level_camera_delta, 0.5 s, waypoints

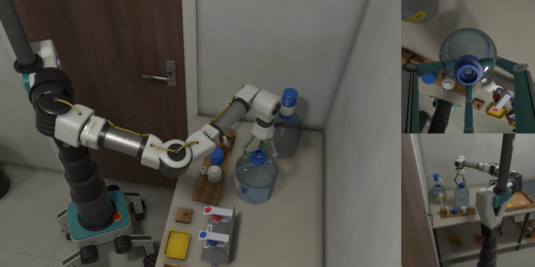R 216 1305 959, 0 100 -1, -26 -1 -96, 52, tips 0 -33 198, 29 15 199, -27 18 199. Base. Camera 1531, 0 77 64, 100 1 0

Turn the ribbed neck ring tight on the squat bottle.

R500484500500495500501t500499500i501500500m499501500 B500500500
